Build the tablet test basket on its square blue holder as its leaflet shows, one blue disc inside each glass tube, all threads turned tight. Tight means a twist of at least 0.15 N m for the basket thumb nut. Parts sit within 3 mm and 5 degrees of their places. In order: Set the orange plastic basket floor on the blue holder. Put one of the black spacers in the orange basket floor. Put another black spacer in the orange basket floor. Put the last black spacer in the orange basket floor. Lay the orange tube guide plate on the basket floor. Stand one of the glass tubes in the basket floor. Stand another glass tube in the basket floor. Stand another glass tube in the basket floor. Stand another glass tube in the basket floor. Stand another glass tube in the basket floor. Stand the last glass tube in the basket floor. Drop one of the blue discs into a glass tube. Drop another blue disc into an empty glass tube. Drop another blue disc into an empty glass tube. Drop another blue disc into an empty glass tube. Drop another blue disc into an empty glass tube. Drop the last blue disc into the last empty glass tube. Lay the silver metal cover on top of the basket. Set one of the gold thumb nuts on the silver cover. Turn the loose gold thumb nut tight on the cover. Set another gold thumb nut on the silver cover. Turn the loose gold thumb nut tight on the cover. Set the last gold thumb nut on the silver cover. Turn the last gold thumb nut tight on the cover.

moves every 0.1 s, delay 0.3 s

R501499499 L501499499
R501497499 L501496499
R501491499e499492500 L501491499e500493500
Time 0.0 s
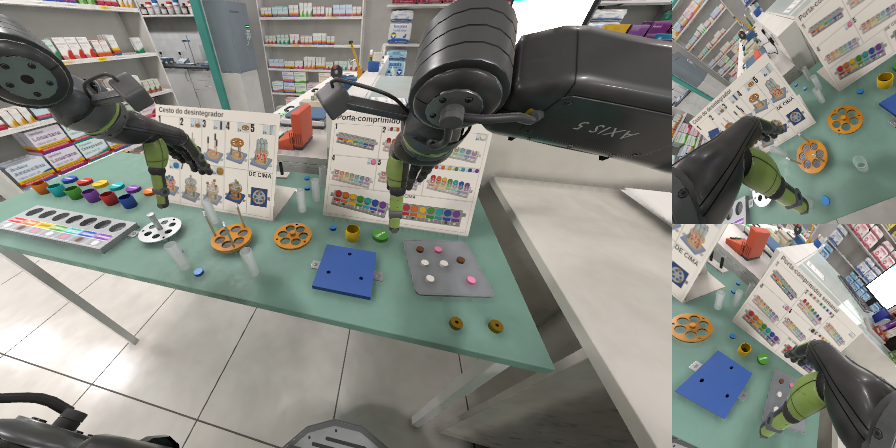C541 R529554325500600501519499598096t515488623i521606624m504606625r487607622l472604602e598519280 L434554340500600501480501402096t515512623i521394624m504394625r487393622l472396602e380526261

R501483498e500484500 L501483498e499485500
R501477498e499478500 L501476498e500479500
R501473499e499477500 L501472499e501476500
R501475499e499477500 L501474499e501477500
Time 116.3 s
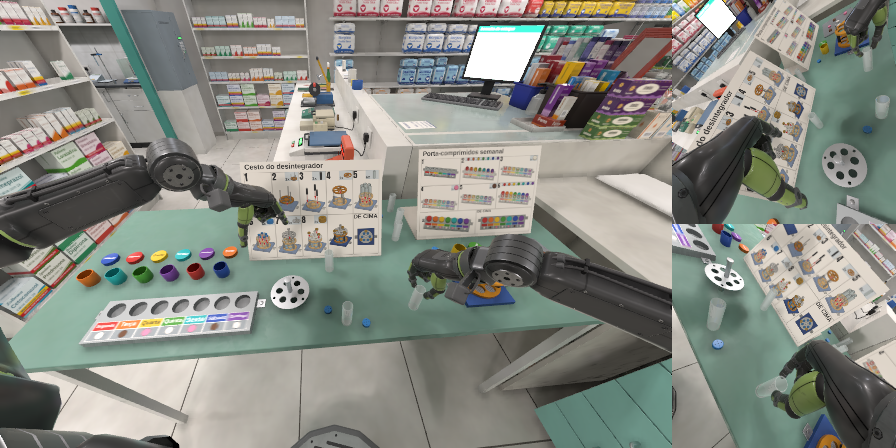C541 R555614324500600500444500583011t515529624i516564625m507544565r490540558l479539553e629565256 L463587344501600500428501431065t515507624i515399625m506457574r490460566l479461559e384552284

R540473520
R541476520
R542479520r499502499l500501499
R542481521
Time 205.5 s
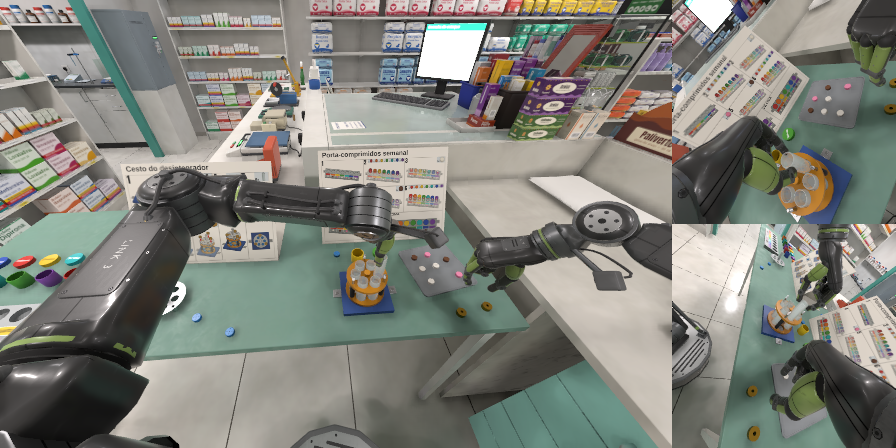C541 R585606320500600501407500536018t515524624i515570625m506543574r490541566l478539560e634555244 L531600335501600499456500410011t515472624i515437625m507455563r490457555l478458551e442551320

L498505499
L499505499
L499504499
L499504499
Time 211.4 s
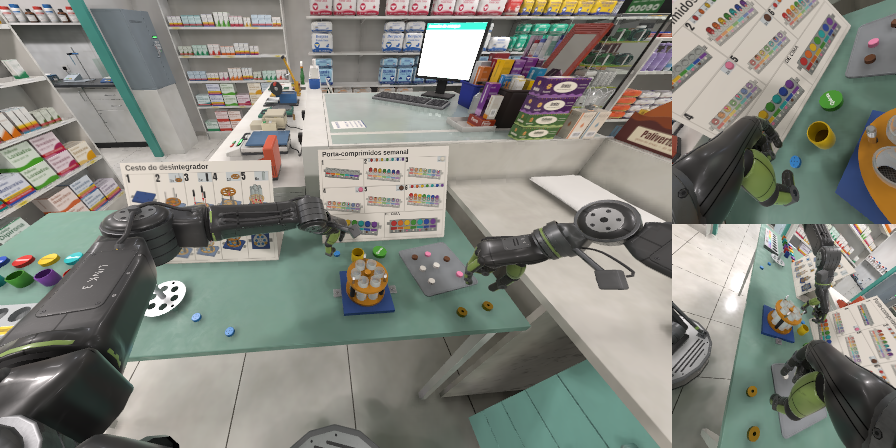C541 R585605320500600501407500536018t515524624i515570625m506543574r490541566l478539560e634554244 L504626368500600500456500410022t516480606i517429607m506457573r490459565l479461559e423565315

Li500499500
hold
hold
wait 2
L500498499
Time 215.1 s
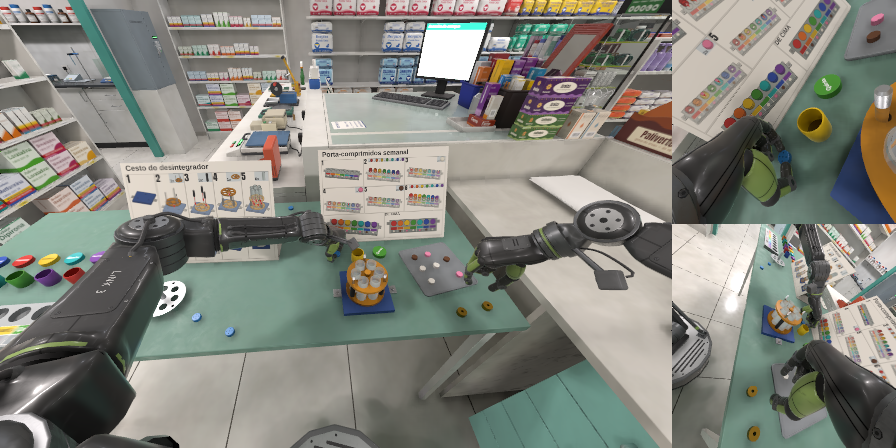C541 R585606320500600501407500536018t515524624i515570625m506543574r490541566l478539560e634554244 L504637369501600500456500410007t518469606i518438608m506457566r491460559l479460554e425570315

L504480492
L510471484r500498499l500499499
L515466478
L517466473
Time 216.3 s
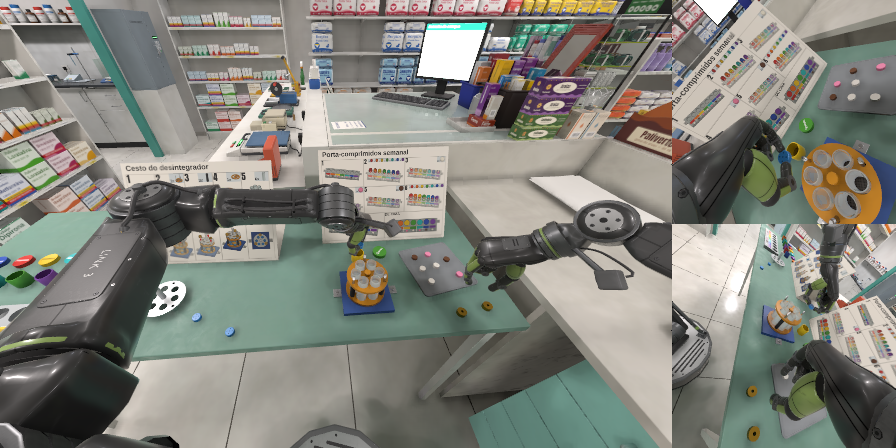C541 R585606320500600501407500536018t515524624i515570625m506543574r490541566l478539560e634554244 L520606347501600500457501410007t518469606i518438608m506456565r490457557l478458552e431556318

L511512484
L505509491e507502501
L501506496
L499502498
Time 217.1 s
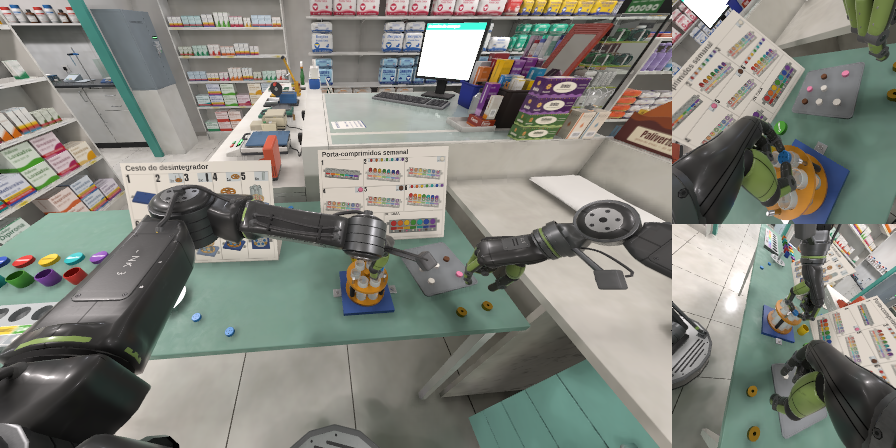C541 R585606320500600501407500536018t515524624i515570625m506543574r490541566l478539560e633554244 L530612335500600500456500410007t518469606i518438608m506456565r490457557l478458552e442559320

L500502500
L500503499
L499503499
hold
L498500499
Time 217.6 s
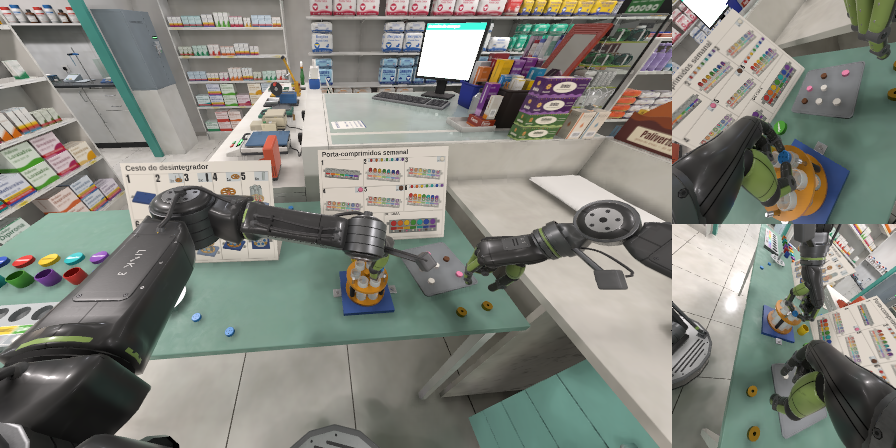C541 R585606320500600501407500536018t515524624i515570625m506543574r490541566l478539560e634554244 L531613335500600500456500410007t518469606i518438608m506456565r490457557l478458552e442559320

L499500499
hold
hold
hold
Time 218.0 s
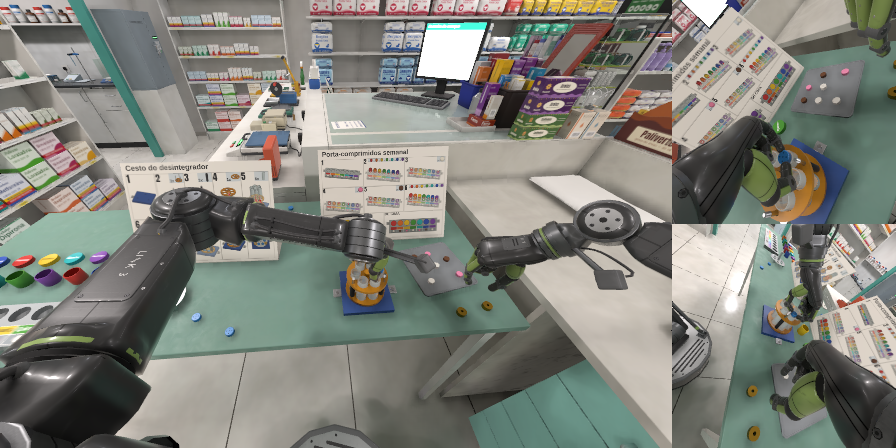C541 R585606320500600501407500536018t515524624i515570625m506543574r490541566l478539560e634554244 L530614335500600500456500410007t518469606i518438608m506456565r490457557l478458552e442560320

Lt500499499i501502499
Lt500501500i500501500
Lt500502500i500498500
Lt499504500i499496500
Lt499506501i499493499m500500502r500500502l500500501
Lt499504500m500501505r500502504l500502504
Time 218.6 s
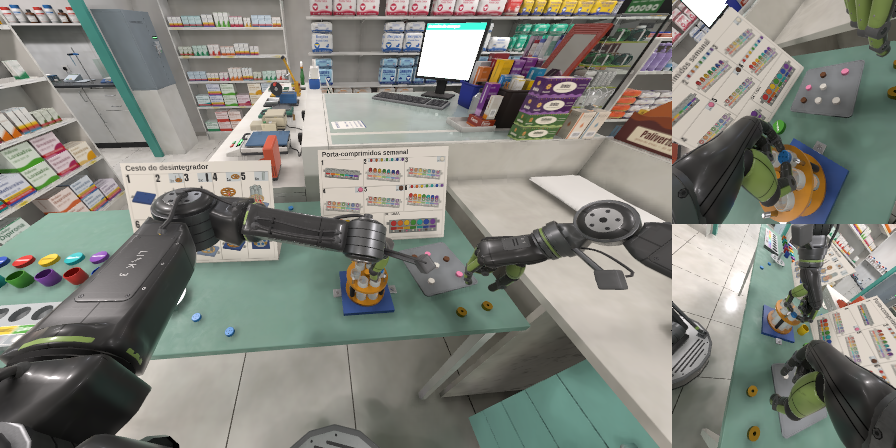C541 R585606320500600501407500536018t515524624i515570625m506543574r490541566l478539560e634554244 L531614335500600500456500410008t518469606i518438608m506456565r490457557l478458552e442560320

Lt500502500i500497500m500500506r500501504l500501503
Lm500500506r500502506l501502505
Lm500500504r500501505l501501504
Lm500500503r500501503l501501503
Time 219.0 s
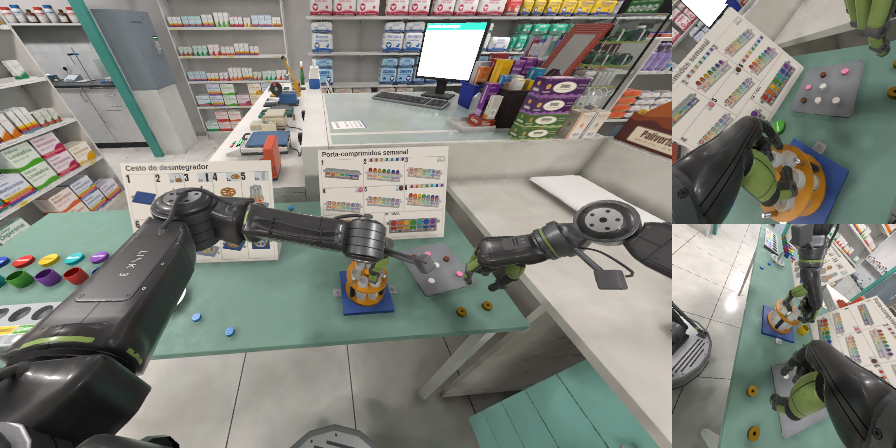C541 R585606320500600501407500536018t515524624i515570625m506543574r490541566l478539560e634554244 L531614335500600500456500410016t517475607i517432607m506456567r490458559l478459553e442560320

Lr500500502l500500502
Lm500500501
hold
Rt500499500i500502500
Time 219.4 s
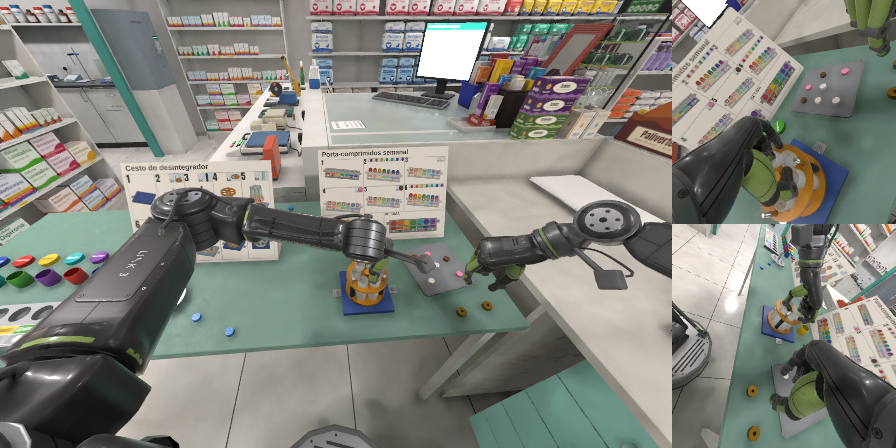C541 R585606320500600501407500536018t515524624i515570625m506543574r490541566l478539560e634554244 L531614335500600500456500410017t517475607i517431608m506456574r490460565l479461559e442560320

Rt500492502i499510502
Rt499479502i499523502
Rt500470499i500529499
Rt500473497i501524496
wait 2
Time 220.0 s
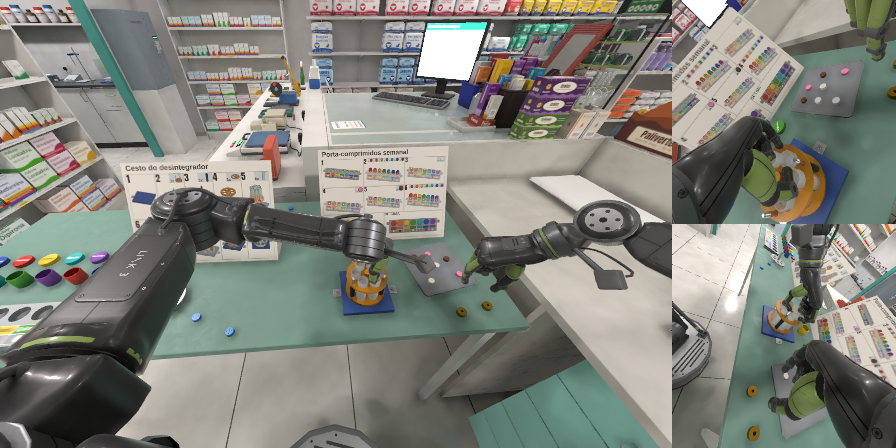C541 R585606320500600501407500536033t515515626i514582628m506543574r490541566l478539560e634554244 L531614335500600500456500410017t517475607i517431608m506456574r490460566l478461560e442560320

hold
hold
hold
hold
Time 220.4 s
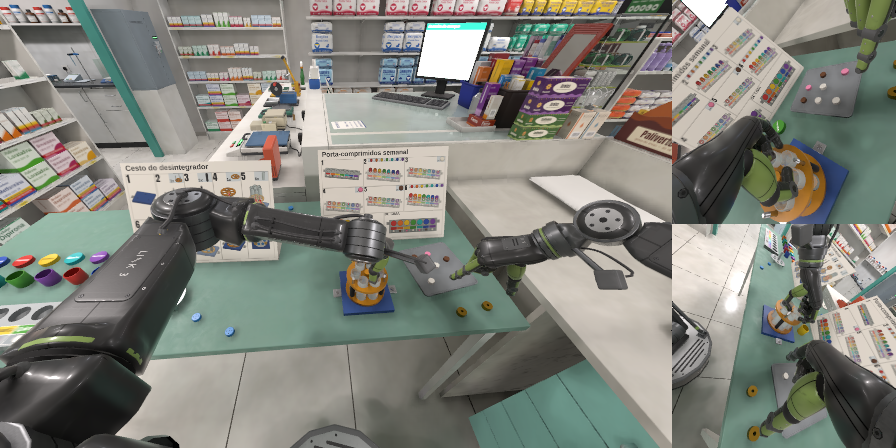C541 R585606320500600501407500536070t515489623i515603625m506543574r490541566l478539560e634554244 L531614335500600500456500410017t517475607i517431608m506456574r490460566l478461560e442560320

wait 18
R500487498500499500500t500514501i499491501 L498493499
R503475496500498500500t500516500i499488501 L495486499500502500500
R509464493500495500500t500514498i500489500 L484478500500505500500
R514458489500493500500t500510493 L473472501500508500500
R517452487500491500500t501512485i500493489 L465468501500511499500
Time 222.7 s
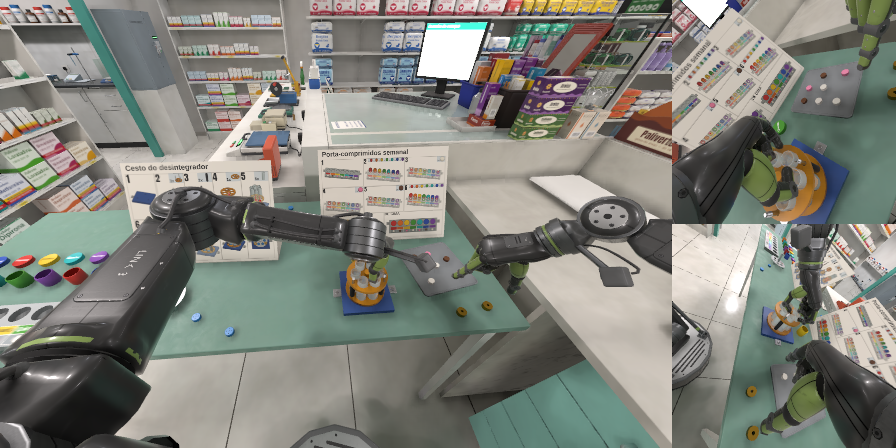C541 R585602320500600501406499535060t515496624i515597626m506543574r490541566l478539560e633554244 L530612335500600500456500410017t517475607i517431608m506456574r490460566l478461560e442559320

R518450486500490499500t501510485i501489482e499485500 L461467501500512500500
R517451486500490499500t501510489i501490484e498483502 L461468501500512500500
R517454487499491500500t501508496i502491492 L463470502499512500500
R515460488499492500500t500506498i499501502l501500499 L468476501499510500500
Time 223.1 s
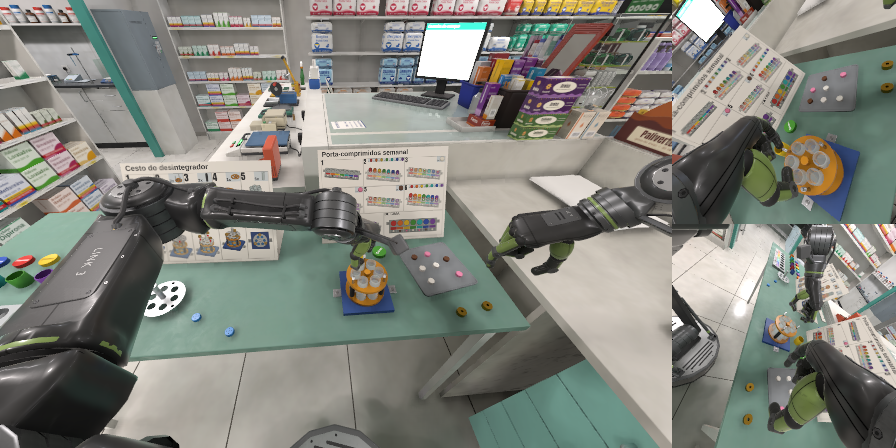C541 R592584316499600501403499524036t516513614i515584620m506543574r490541566l478539560e634550242 L519600336501600500444501417017t517475607i517431608m506456574r490460566l478461560e429554318

R512468491499494500500t501507499i500498501m500500497r500500498l501500498 L473481501500508500500
R508476493499496500500t499498500i500498498m500501500r500500501l501500500 L480485501500506500500e481492488
R505484495500497499500t500499500i501493496m500500499r500500499l500500499 L487490500500504500500e488494492
R502492497500498499500t500500499i501493497m500500497r500500497l500500497 L493495499
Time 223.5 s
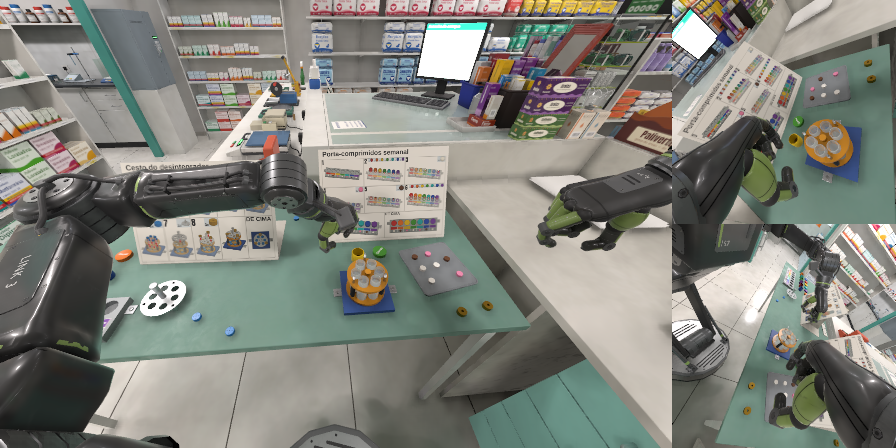C541 R599566310499600501401499512023t517522606i516577610m506543574r490541565l479539559e634544242 L504589337501600500432501427017t517475607i517431608m506456574r490460566l478461560e412549311

Rt500498500i500499500m500500501r500500501l500500501
R499499499t500502500i500498500m500500501r500500501l500500501
Rt500499501i499502501m500500503r500500502
Ri500501501r500500501l500500501
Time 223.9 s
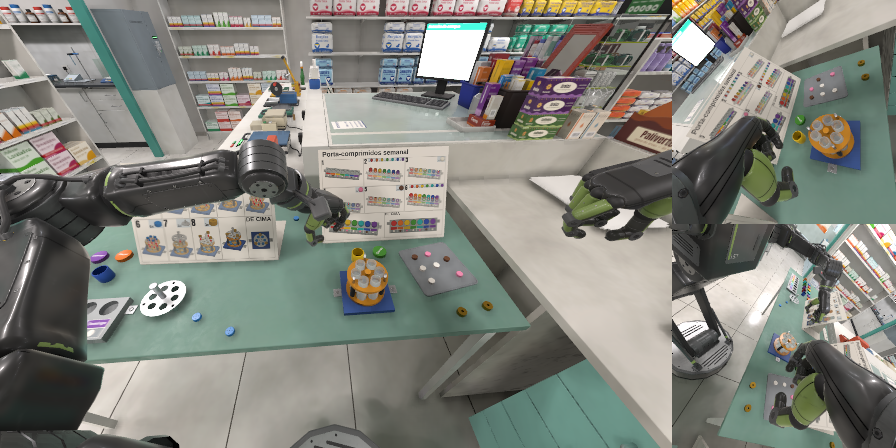C541 R602560309500600501400500508019t517523606i517570606m506544571r490541563l479539557e633542243 L500585337501600501428501431017t517475607i517431608m506456574r490460566l478461560e406547307

B503503505
B507508514
B512515525
B517521535
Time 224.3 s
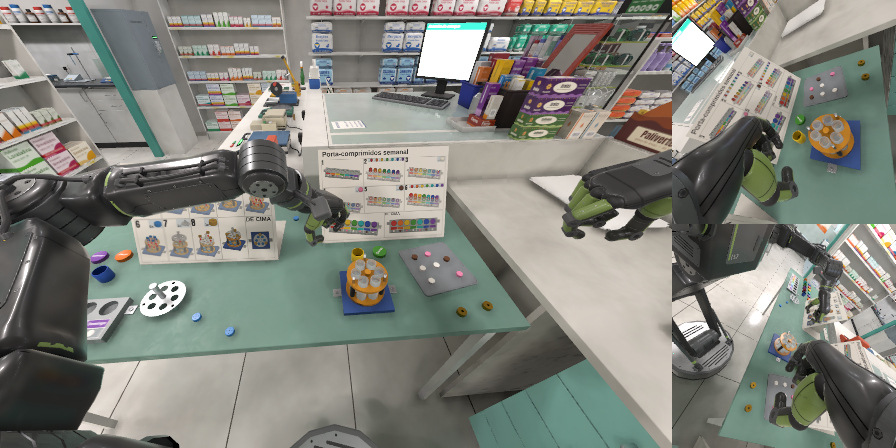C541 R602560309500600501400500508020t516522606i517571608m506544574r490540565l478539559e633542243 L500585337501600501428501430017t517475607i517431608m506456574r490460566l478461560e406547307

B521527545
B525532553
B528536561
B530540567
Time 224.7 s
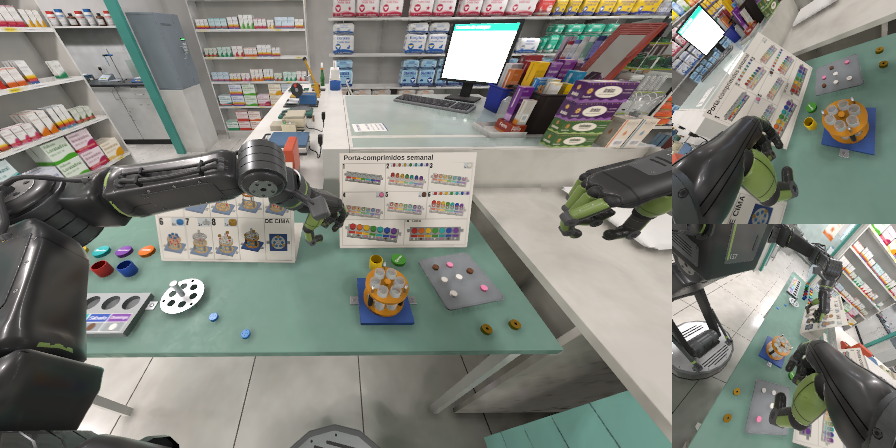C541 R601560310500600501400500509021t516522606i517571608m506544574r490540566l478539560e633542241 L499585338501600501428501430017t517475607i517431608m506456574r490460566l478461560e408547308

B532543573
B534546576
B536548580
B537549581
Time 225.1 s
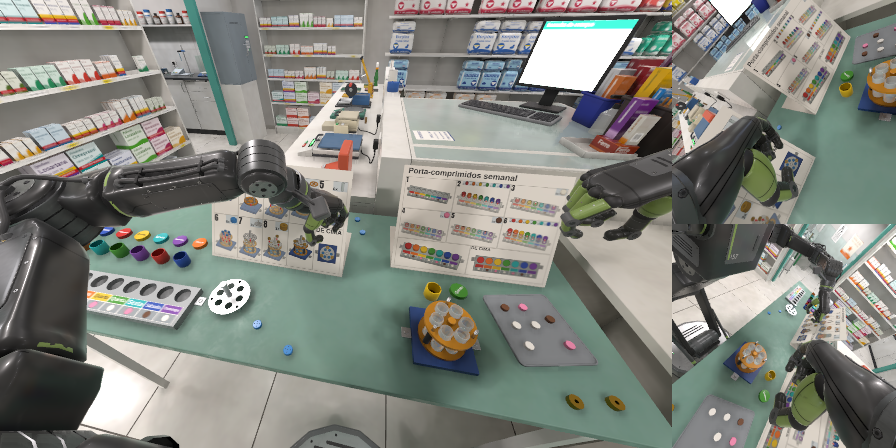C541 R601561309500600501400500509021t516522606i517571608m506544574r490540566l478539560e634542238 L499586337501600500428501430017t517475607i517431608m506456574r490460566l478461560e409547307

B536549580
B535548579
B534545575
B533543572
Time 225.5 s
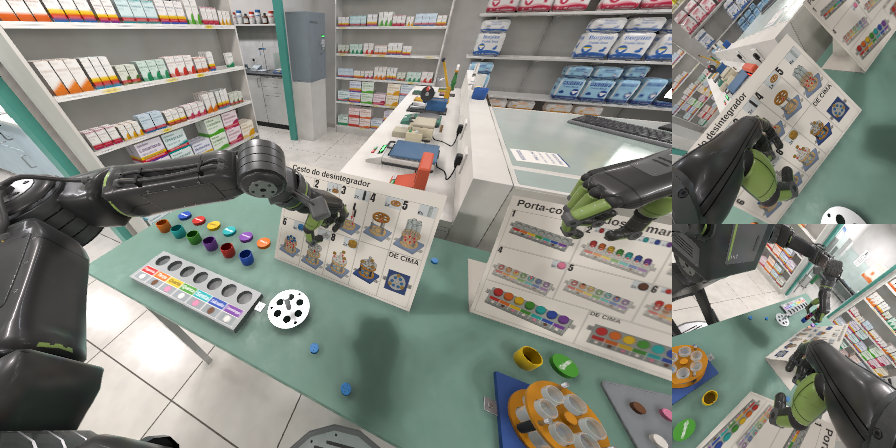C541 R601560309500600500400500508021t516522606i517571608m506544574r490540566l478539560e635542236 L499586337501600500428501430017t517475607i517431608m506456574r490460566l478461560e410547307

B530539565
B526535558
B523530551
B519525542
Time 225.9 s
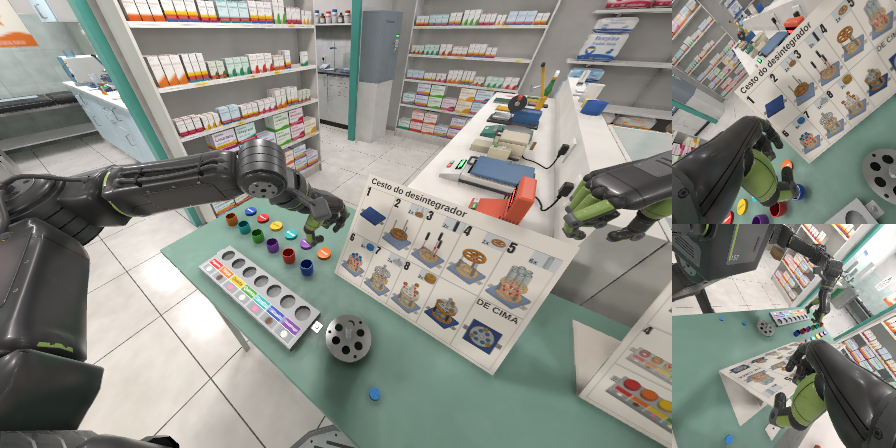C542 R602560308500600501400500508021t516522606i517571608m506544574r490540566l478539560e635542236 L500585336501600501428501430017t517475607i517431608m506456574r490460566l478461560e410547306

B515519532
B511513522
B506507512
hold
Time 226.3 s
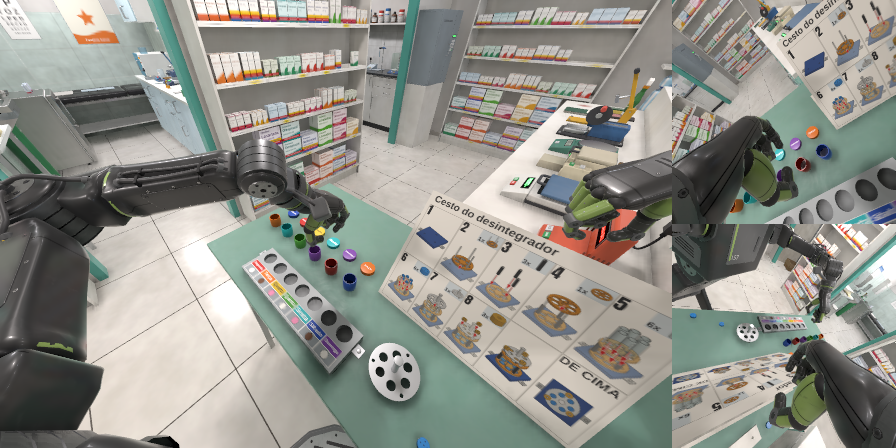C542 R602560308500600500400500508021t516522606i517571608m506544574r490540566l478539560e635542239 L500586336501600500428501430017t517475607i517431608m506456574r490460566l478461560e409547306

hold
hold
hold
hold
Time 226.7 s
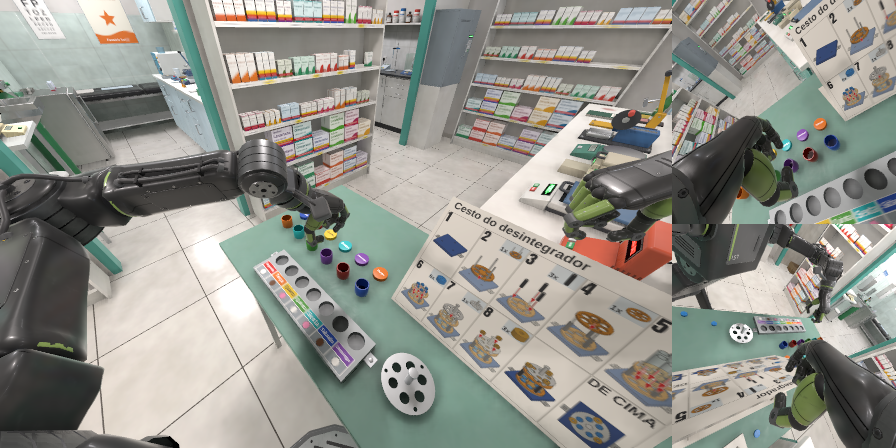C541 R602560308500600500400500508021t516522606i517571608m506544574r490540566l478539560e634542242 L500585336501600500428501430017t517475607i517431608m506456574r490460566l478461560e407547306

hold
hold
hold
hold
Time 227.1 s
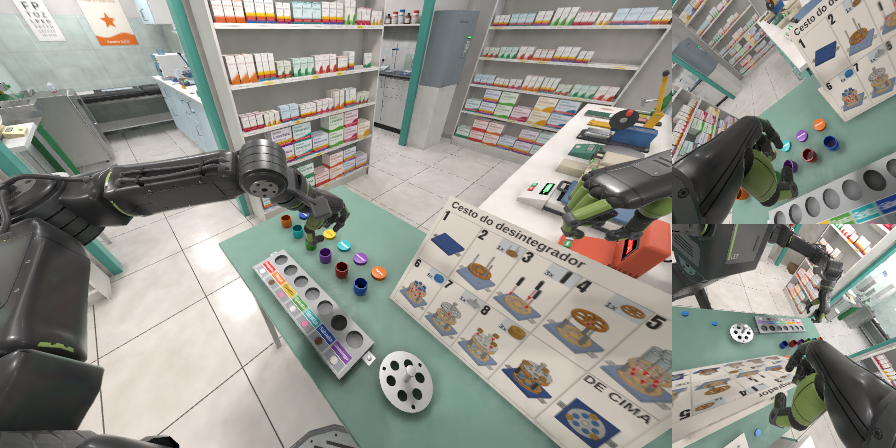C541 R602560309500600501400500508021t516522606i517571608m506544574r490540566l478539560e633542243 L500586337501600500428501430017t517475607i517431608m506456574r490460566l478461560e406547307

R509500504502499500500
R520503510504499500500
R531509515506498499500
R538516516507497499500
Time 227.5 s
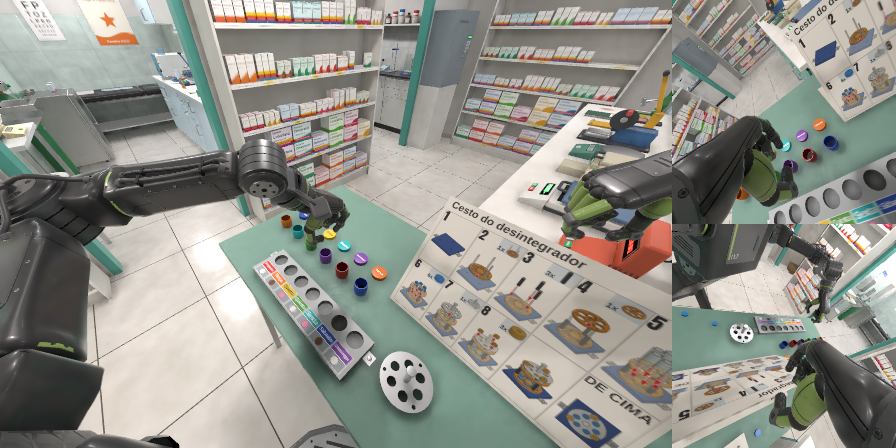C541 R602560309500600501400500508021t516522606i517571608m506544574r490540566l478539560e633542243 L500585337501600501428501430017t517475607i517431608m506456574r490460566l478461560e406547307

R539525513507496499500
R538533508506495499500
R534539499505493500500
R529543491503491500500e502513496
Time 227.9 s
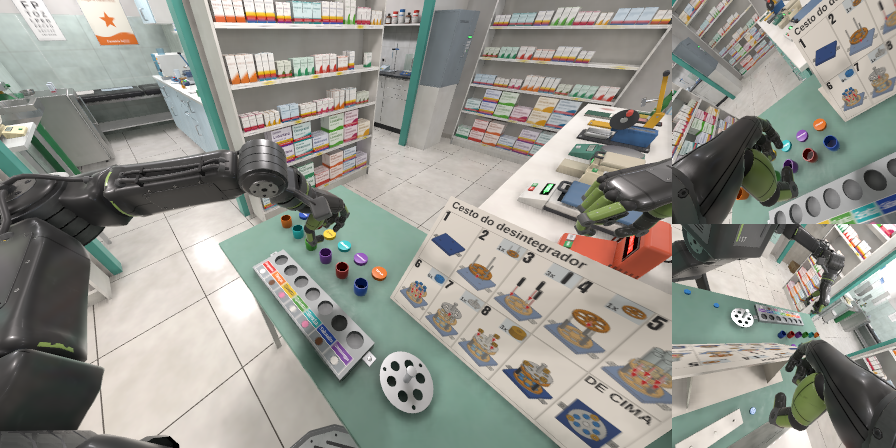C541 R616566316500600510400499505021t516522606i517571608m506544574r490540566l478539560e633544245 L500585337501600501428501430017t517475607i517431608m506456574r490460566l478461560e406547307

R524544483502489499500e503512491
R520543476502489499500e505512487
R517542471501488500500
R515540469500488500500
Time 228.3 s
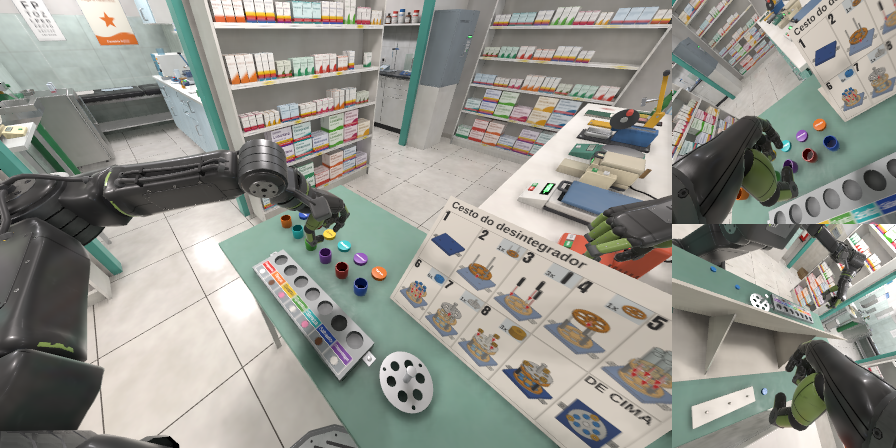C541 R631584315498599515400499493021t516522606i517571608m506544574r490540566l478539560e633549245 L500585337501600501428501430017t517475607i517431608m506456574r490460566l478461560e406547307

R513541469499489499500
R511543469498489499500
R511543470497488499500
R512542470497487498500
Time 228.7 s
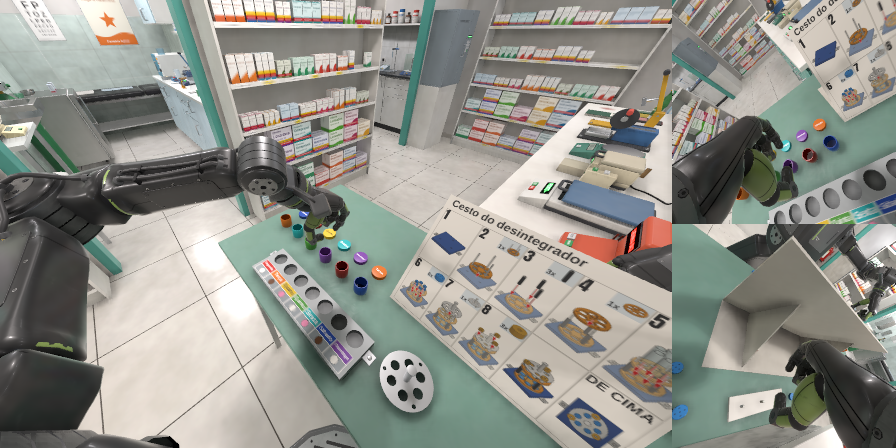C541 R638602303496599516403500476021t516522606i517571608m506544574r490540566l478539560e635554238 L500584337501600501428501430017t517475607i517431608m506456574r490460566l478461560e406547307

R512537468496486498500
R513529468495484497500e500503500
R513517470495483497500
R511506474496484497500
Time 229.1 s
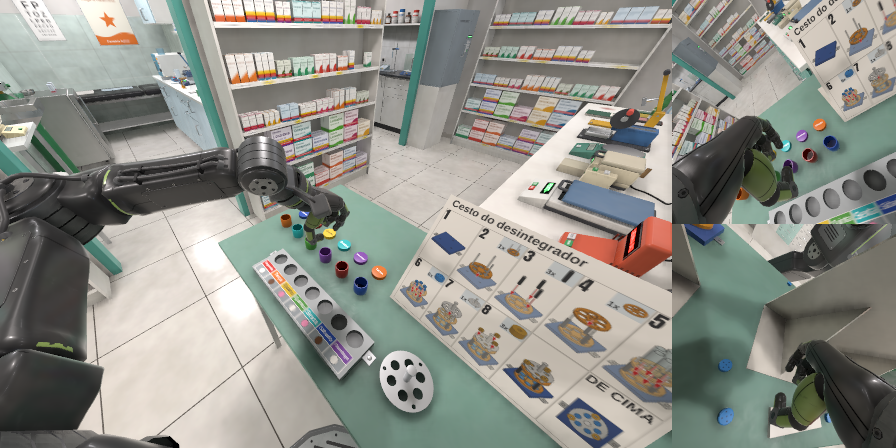C541 R644621290495599511409500458021t516522606i517571608m506544574r490540566l478539560e636559234 L500585337501600501428501430017t517475607i517431608m506456574r490460566l478461560e406547307

R508500479496486497500
R506497483497489497500
R504499489498492498500
R503500493499495499500
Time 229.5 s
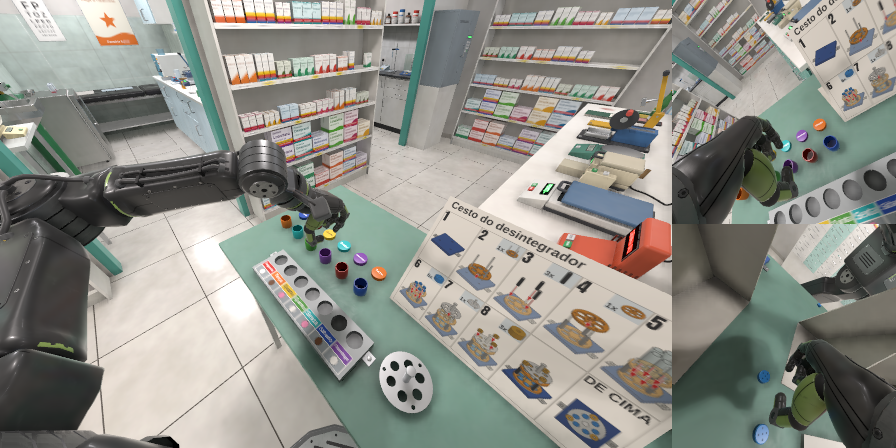C541 R649629278498600504421500438021t516522606i517571608m506544574r490540566l478539560e636561232 L499586337501600500428501430017t517475607i517431608m506456574r490460566l478461560e406547307

R501500497499497499500
hold
hold
hold
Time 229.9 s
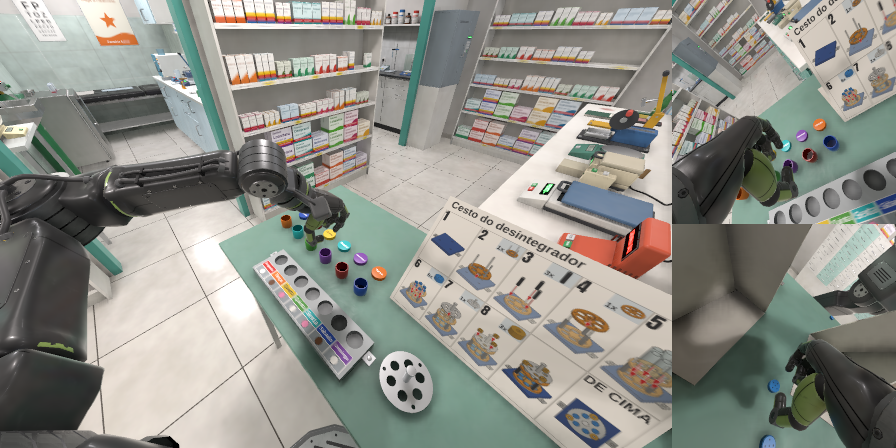C541 R652629274500600501429501430021t516522606i517571608m506544574r490540566l478539560e636560231 L499586337501600501428501430017t517475607i517431608m506456574r490460566l478461560e406547307

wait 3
R498498500
hold
hold
R499499499
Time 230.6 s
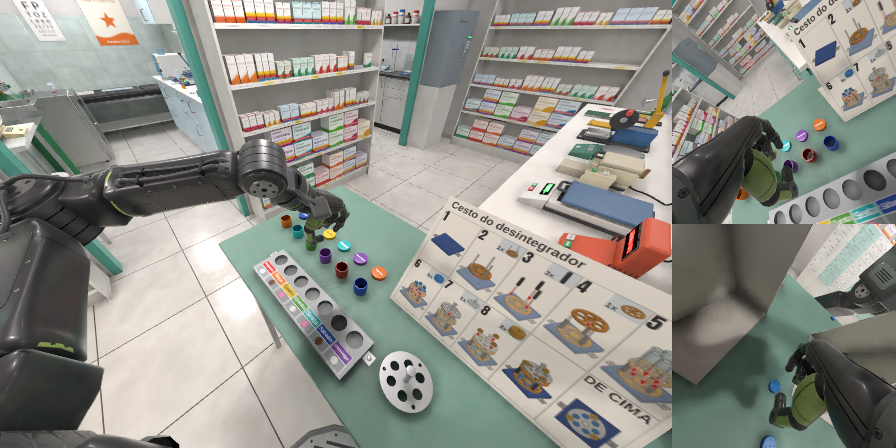C541 R652629274500600500429500430021t516522606i517571608m506544574r490540566l478539560e636560231 L500586337501600501428501430017t517475607i517431608m506456574r490460566l478461560e406547307

R499500499
R499505499
R498510500
R498513500
R499514500501500500500
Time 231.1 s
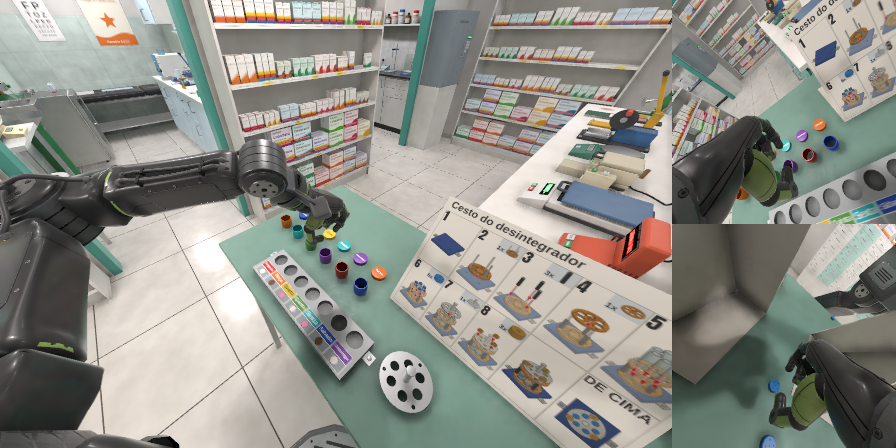C541 R651629274500600501429501430021t516522606i517571608m506544574r490540566l478539560e636560231 L500586337501600501428501430017t517475607i517431608m506456574r490460566l478461560e406547307

R499511499
R499506499
R499502499
hold
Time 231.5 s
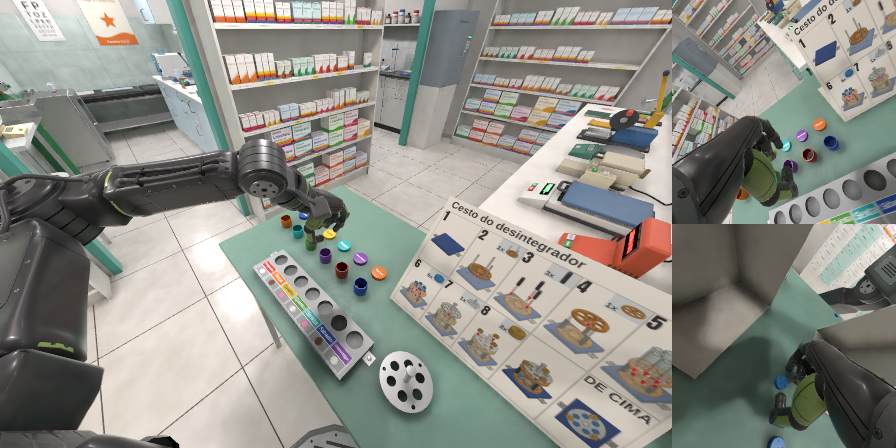C541 R651636274500600501429501430021t516522606i517571608m506544574r490540566l478539560e636562232 L500586337501600501428501430017t517475607i517431608m506456574r490460566l478461560e406547307

hold
Rt501512500i501489500
Rt500502499i500498499m500500499l501500499
Rt500504499i500497499m500500497r500500497l501500497
Rt500502499i500498499m500500497
